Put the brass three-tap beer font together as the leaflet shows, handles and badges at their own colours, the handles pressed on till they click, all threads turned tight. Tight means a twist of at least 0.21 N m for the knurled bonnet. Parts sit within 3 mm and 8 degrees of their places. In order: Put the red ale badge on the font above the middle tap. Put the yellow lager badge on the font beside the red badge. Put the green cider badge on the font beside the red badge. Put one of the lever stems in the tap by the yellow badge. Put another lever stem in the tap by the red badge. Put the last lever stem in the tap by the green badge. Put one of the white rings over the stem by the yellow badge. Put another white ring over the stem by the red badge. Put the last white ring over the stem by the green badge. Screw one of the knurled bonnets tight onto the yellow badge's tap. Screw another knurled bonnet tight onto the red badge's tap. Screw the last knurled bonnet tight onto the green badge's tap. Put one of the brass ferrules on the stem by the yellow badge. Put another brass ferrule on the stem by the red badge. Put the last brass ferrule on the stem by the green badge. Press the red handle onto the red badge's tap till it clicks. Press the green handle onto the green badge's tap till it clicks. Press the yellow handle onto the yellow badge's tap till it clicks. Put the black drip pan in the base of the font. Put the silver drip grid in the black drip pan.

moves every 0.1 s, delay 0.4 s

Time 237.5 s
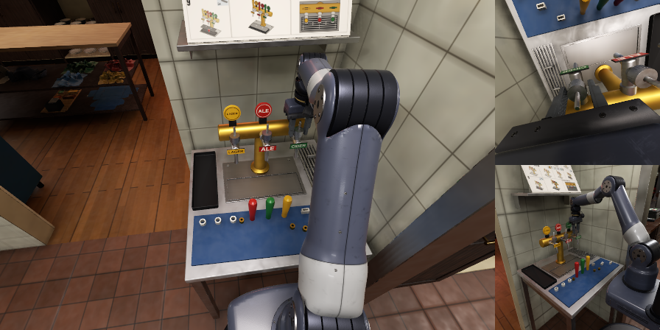C548 R540631401500600500402500480041e536550320 E492547

R501499499500447500500
R501499499500446500500
R500499499500447500500
R500500499500447501500
R500500499500446501500
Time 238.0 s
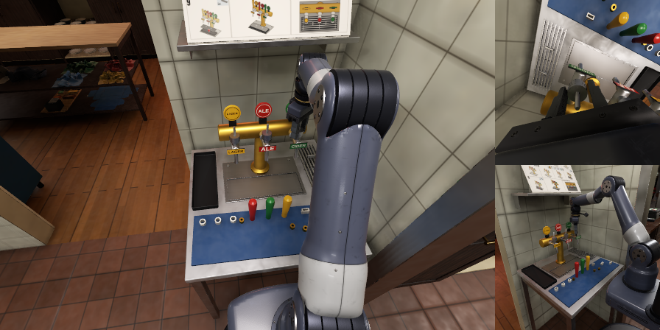C548 R540631401500600500440500420041e536550320 E492547

R501499499500447500500
R500499499501446500500
R500499499500446500500
R501499499500447500500
R500500499500446500500
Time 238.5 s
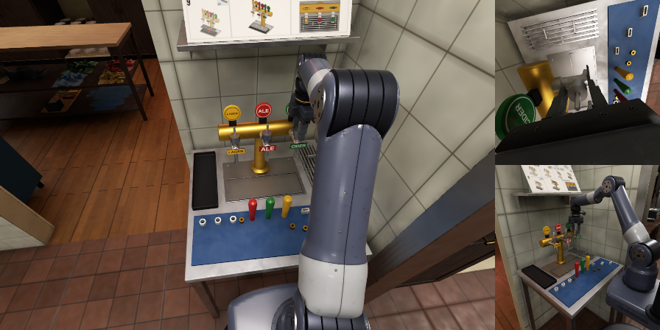C548 R540631401499600500535500406041e536550320 E492547

R500499499500446500500
R500499499500446500500
R501499499500448500500
R501500499500446500500
R500500499500446500500
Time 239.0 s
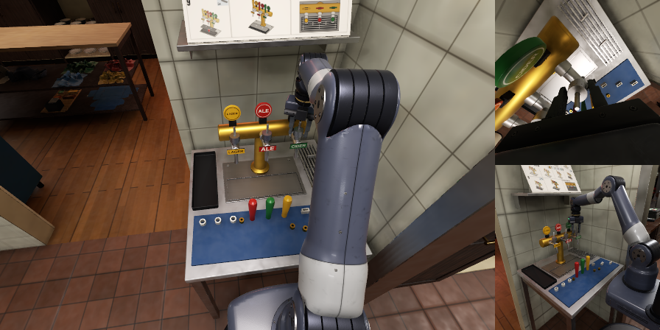C548 R540631401500600500598500478041e536550320 E492547

R500499499500446500500
R500499499500446500500
R500499499501446500500
R500499499501447500500
R501499499500447500500
